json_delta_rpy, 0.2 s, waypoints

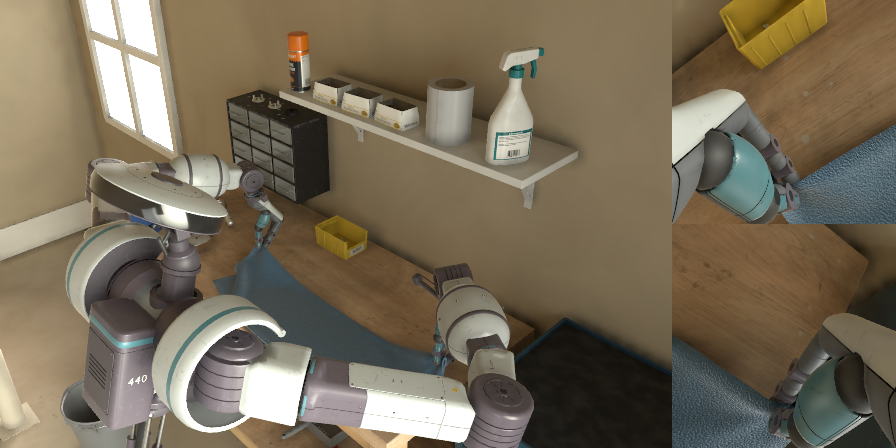R 664 -196 81, -47 -1 -88, 88 1 -47, 0, tips 21 42 154, 30 61 155, 7 59 153. L 668 581 83, -41 0 -91, -91 0 41, 0, tips 21 -43 154, 30 -62 155, 6 -61 153. Camera -391 -1009 1255, 57 65 -50, 74 -67 -3

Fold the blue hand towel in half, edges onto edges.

{"right": {"position": {"x": 28.8, "y": 0.6, "z": -26.6}, "rotation": {"roll": 0.1, "pitch": -0.3, "yaw": -0.1}, "thumb": {"thumb_x": 4.2, "thumb_y": 36.7, "thumb_z": -15.3}, "index": {"index_x": -1.9, "index_y": -22.9, "index_z": -10.8}, "middle": {"middle_x": 0.6, "middle_y": -7.6, "middle_z": -5.1}}, "left": {"position": {"x": 27.5, "y": 0.4, "z": -26.8}, "rotation": {"roll": -0.1, "pitch": 0.5, "yaw": 0.0}, "thumb": {"thumb_x": 5.4, "thumb_y": -36.3, "thumb_z": -15.7}, "index": {"index_x": -2.5, "index_y": 23.9, "index_z": -11.7}, "middle": {"middle_x": 1.0, "middle_y": 8.1, "middle_z": -5.0}}}
